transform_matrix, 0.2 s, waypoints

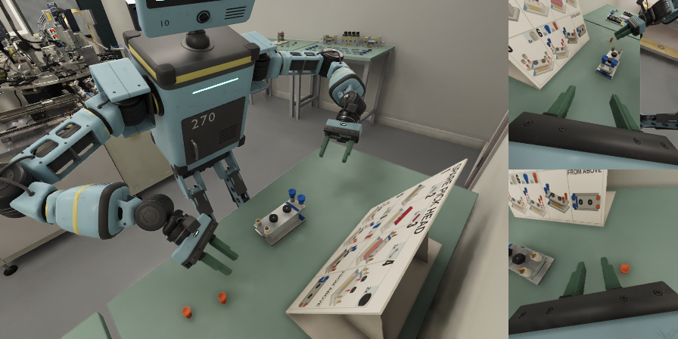R 508 -258 917, 66 39 -64, 51 -86 0, 29. L 465 201 974, 26 -83 -50, -95 -30 0, 64. Base. Camera 815 -382 1424, -64 48 -60, 64 76 -9
right matrix: 0.552 0.508 0.661 0.508 0.322 -0.861 0.393 -0.258 0.769 -0.004 -0.639 0.917; gripper: 0.029
left matrix: 0.148 -0.953 0.263 0.465 -0.477 -0.302 -0.826 0.201 0.866 -0.003 -0.499 0.974; gripper: 0.064
base: 0.000 0.000 0.000

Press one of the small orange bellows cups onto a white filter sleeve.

right matrix: 0.571 0.455 0.684 0.515 0.288 -0.891 0.352 -0.299 0.769 -0.004 -0.639 0.908
left matrix: 0.148 -0.953 0.263 0.465 -0.477 -0.302 -0.825 0.201 0.866 -0.003 -0.500 0.975
